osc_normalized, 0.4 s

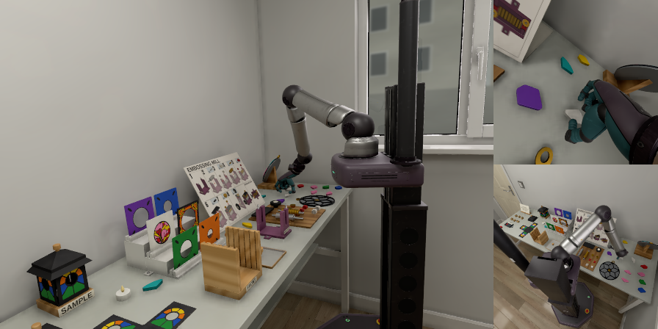R 364 -434 17, 0 -1 -100, 89 -45 0, 27, tips 16 18 107, 16 76 107, 6 44 74, -10 40 66, -21 39 60. Base. Camera 258 1208 485, 18 -97 -18, -98 -17 -6

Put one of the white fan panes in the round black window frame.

[0.000, -0.002, -0.020, 0.000, 0.000, 0.000, 0.44, 0.000, 0.000, 0.000, 0.000, 0.000, 0.000, 0.000, 0.000, 0.000, 0.000, 0.000, 0.000, 0.000, 0.000, 0.000, 0.000, 0.000, 0.000]
